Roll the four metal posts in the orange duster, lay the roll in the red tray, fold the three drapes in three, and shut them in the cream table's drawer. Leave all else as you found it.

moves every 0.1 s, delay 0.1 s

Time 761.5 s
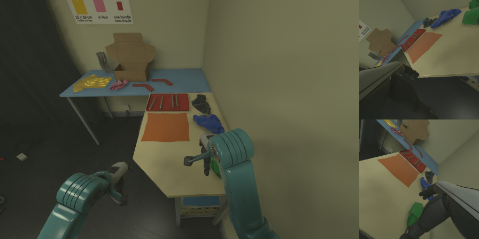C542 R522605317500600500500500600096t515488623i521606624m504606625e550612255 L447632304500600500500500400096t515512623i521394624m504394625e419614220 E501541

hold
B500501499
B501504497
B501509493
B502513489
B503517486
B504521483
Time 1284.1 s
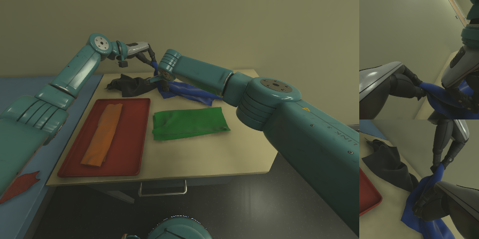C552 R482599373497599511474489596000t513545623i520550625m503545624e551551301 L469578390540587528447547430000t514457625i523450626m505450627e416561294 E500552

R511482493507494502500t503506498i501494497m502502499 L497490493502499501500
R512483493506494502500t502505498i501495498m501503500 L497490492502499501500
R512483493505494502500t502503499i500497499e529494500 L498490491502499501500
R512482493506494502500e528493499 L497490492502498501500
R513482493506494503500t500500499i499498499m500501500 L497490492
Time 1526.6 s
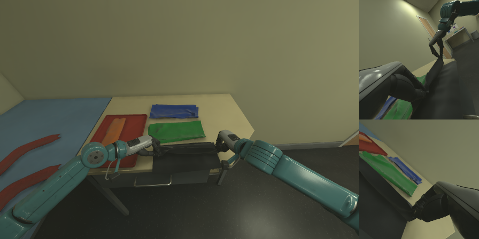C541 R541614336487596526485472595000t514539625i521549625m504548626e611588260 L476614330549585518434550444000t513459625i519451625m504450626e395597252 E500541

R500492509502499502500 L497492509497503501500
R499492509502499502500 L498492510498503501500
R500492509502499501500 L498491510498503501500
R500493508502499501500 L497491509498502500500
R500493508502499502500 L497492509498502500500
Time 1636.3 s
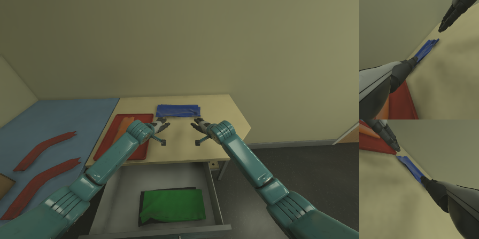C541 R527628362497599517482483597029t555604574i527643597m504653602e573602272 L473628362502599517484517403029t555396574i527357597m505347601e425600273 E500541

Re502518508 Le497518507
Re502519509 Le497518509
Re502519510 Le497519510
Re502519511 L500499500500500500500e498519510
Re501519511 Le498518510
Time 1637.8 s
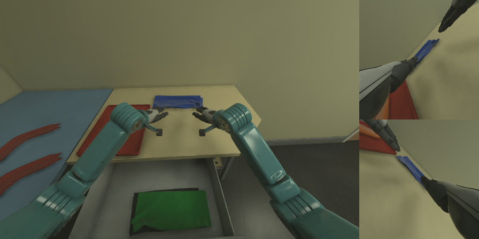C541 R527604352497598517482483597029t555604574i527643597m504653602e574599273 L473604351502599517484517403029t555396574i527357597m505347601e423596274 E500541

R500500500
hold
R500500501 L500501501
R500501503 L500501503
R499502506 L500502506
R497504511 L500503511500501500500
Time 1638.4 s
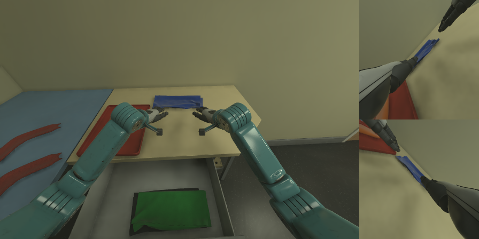C541 R527604353497599517482483597029t555604574i527643597m504653602e574598274 L473605353502599517484517403029t555396574i527357597m505347601e423596274 E500541

R496505516500499500500 L501504517
R494506520500498500500e498491511 L501506522500501500500
R494507524e501487514 L501507525500502500500
R494507525500499500500e498486514 L501507526
R493507525501498500500e497485514 L500506527501501499500
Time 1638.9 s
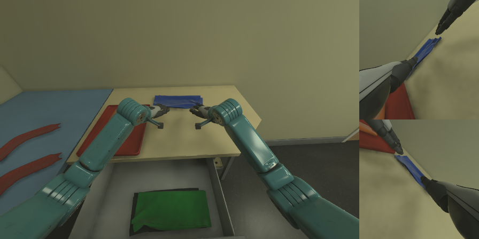C541 R524608365497599516479483596029t555604574i527643597m504653602e572593280 L473608365503599516481516403029t555396574i527357597m505347601e427592279 E500541

R493507525e497484514 L500506527501501499500
R494507526500499501500e494485514 L500507526501502500500
R494507526500499501500 L501507526
R494507525501498500500 L501507527501501500500
R494506524501498500500 L501506526501501500500
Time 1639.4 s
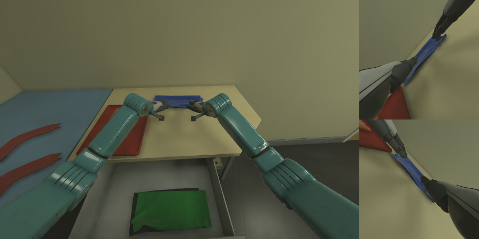C541 R521611378496599516477483596029t555604574i527643597m504653602e567585287 L473611378503599517479517404029t555396574i527357597m505347601e432585285 E500541

R494507524 L500507525500502500500
R495508521 L500508521
R496508516501499500500 L500508517
R497509510 L500509511
R499509506 L500509506
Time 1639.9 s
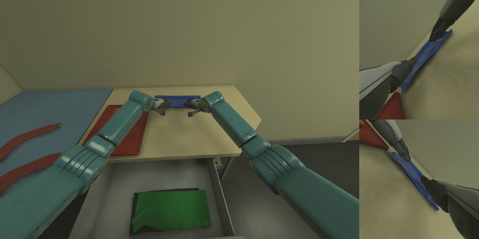C541 R518615387496599517475483595029t555604574i527643597m504653602e560578292 L473615388504599516477517404029t555396574i527357597m505347601e438578291 E500541

R499510503 L500510503
R500510502 L500510502
R500510501 L500510501
R500508501 L500508501
R500506501 L500506501
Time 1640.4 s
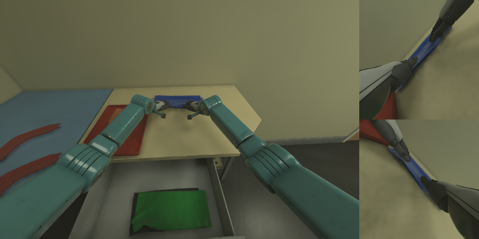C541 R518620389496598517475483595029t555604574i527643597m504653602e558578292 L473620390504599516477517404029t555396574i527357597m505347601e440578291 E500541

R500504501 L500503501
hold
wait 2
L500501500
R500501500
R500502500 L500501500
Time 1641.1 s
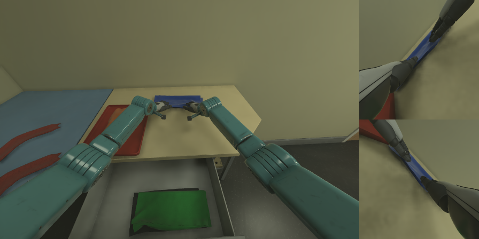C541 R518621389496598517475482595029t555604574i527643597m504653602e557578292 L473621390504599517477517404029t555396574i527357597m505347601e441578291 E500541

L500501500
R500501500 L500502500
R500502500
L500502500
R500502500
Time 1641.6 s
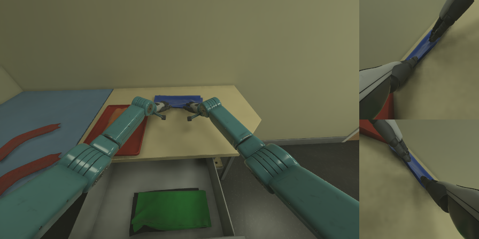C541 R518622389496598517475482595029t555604574i527643597m504653602e557578292 L473622390504599517477517404029t555396574i527357597m505347601e441578291 E500541

L500502500
R500502500
L500502500
R500502500
R500502499 L501501499
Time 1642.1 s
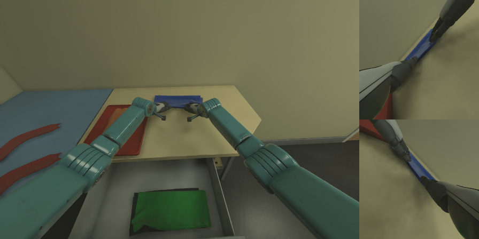C541 R518623389496598517475482595029t555604574i527643597m504653602e557578292 L473623390504599517477517404029t555396574i527357597m505347601e441578291 E500541

R501501497 L501501497
R502501495 L501502495
R503502493 L502502493
R502502492 L502502492
R503502491 L502501491
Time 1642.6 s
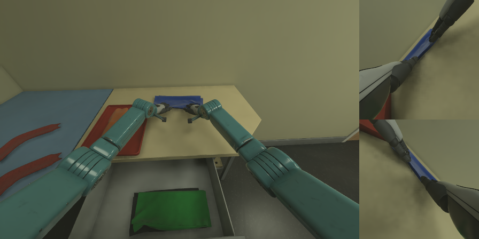C541 R519624386496598517475482595030t555604574i527643597m504654601e560582290 L474624387504599517477517404029t555396574i527356597m505347601e439581289 E500541

R503502491 L503502491m499500501
R502502492 L503502492
R502502493m500499502 L502502493
R502501494 L501502494m500502503
R502501495m500498503 L501502495
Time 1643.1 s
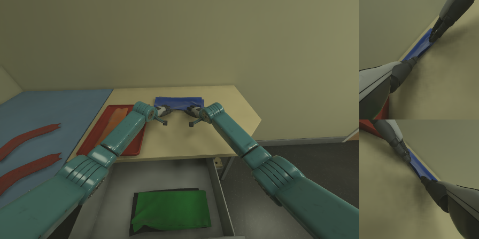C541 R520624382496598518475482595030t555604574i527644597m504655600e563586287 L475624383504598517477517404030t555396574i527356597m504345600e437585286 E500541

Rm500497503
Lm501503503
Rm500497504 Lm501503503
Rm500497504 Li499500500m501504504
Rm500496504 Lm501504505
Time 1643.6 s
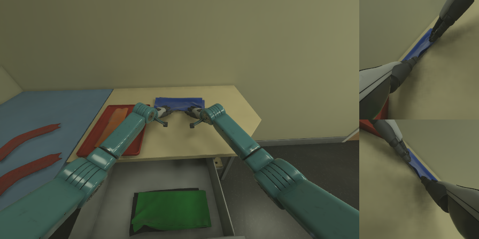C541 R520624381496598518475482595030t555604574i527644597m505655600e564587287 L476624383504598517477518404030t555396574i527356597m504345600e437586286 E500541

hold
Rm499496504 Lm501504505
Lm500505505
hold
hold
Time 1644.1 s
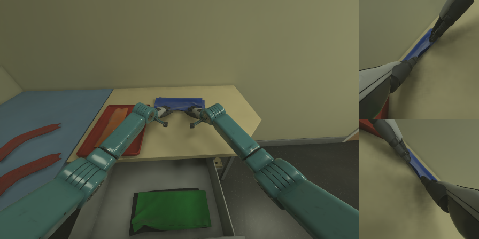C541 R520624382496598518475482595030t555604574i527644597m504654601e564587287 L476624383504598518477518404030t555396574i526356596m504346601e437586286 E500541

hold
Lm500505505
Rm500496505
Lm501505506
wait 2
R500502498 L500502497
R501502494m500496504 L501502494
R501502491 L501502491m500505505
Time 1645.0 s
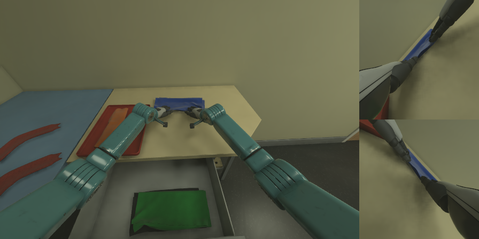C541 R521624380496598518475481595030t555604574i527644597m504654602e565587286 L476624381504598518477518404030t555396574i526356596m505346602e436587285 E500541

R501503490 L501502489
R500502488m500496504 L500503488
R501502487 L500503487
R501502486 L501502485
R501502486 L501502485m500504505
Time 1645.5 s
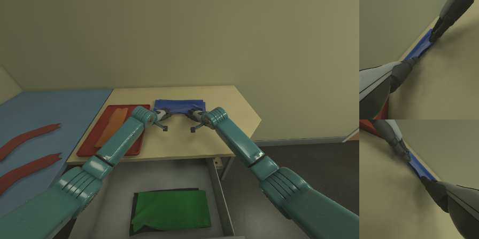C541 R521624374496598518475481595029t555604574i527644597m504653602e568592282 L476624375504598518477518404029t555396574i526356596m504347602e433592281 E500541

R501502485 L501502485
R501502485 L501503485
R501502486 L501502485
R501502486 L501502485
R501502487 L501502486
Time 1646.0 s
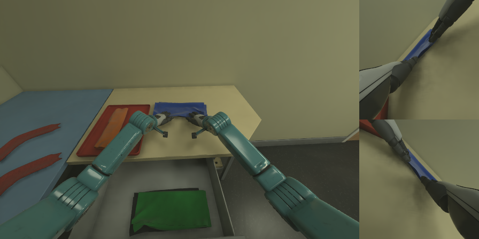C541 R522624367496598518475481595029t555604574i527644597m504653602e572596277 L477624367504598518477518404030t555396574i526356596m504347602e431597276 E500541

R501502488 L501502488
R501502490 L500502490
R501502492 L500502491m501504504
R500502495 L500502494
hold
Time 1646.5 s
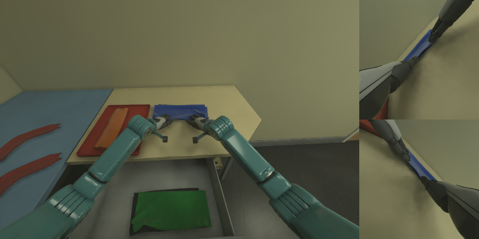C541 R522624362496598518475481595029t555604574i527644597m504653602e574598275 L477624362504598518477518404029t555396574i526356596m505347602e429599273 E500541

R500502499
hold
L500503500m500504504
R500503500
Re499495499 Le501495499
Re498491498 L500503500e502492497
R500503500m500496505e497488497 Le502489496
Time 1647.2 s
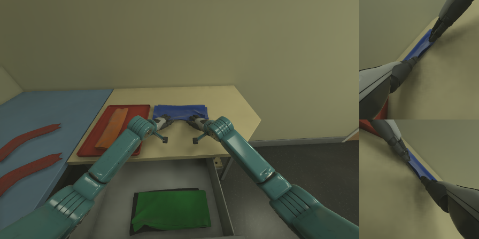C541 R522626363496598518475481595030t555604574i527644597m504653602e574599275 L477626363504598518477518404030t555396574i526356596m505347602e429600273 E500541

Re496487496 L500504500e503487496
R500504500e495484495 Le504484495
Re494482495 Le505481494
Re493480495 Le505479494
Re493478495 Le506478495
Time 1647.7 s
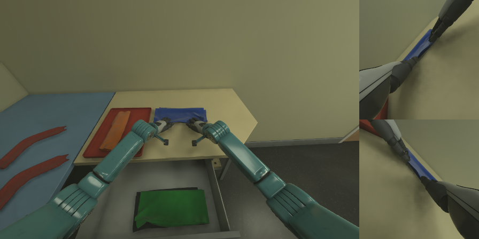C541 R522636368496598518475481595030t555604574i527644597m505653602e572600276 L477636368504598518477518404030t555396574i526356596m505347602e431600275 E500541

Re492477496 Lm500504505e507477495
R499504500498500500500e491477496 Le507477496
Re491477497 Le508477497
R500503500e491477498 Le508477498
Re491477498 L500503500m499504504e509476499
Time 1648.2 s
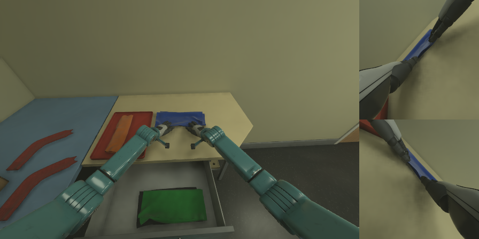C541 R522646372495598518475481595030t555604574i527644597m504653602e568598278 L477646372504598518477518404030t555396574i526356596m505347602e435599277 E500541

Re491478499 Le509478499
Re491481500 Le508480500
Re492484501 Lm500504504e507483501
R500502500e494487501 L500502500e506487501
Re495491501 L500501500499500500500e504491501
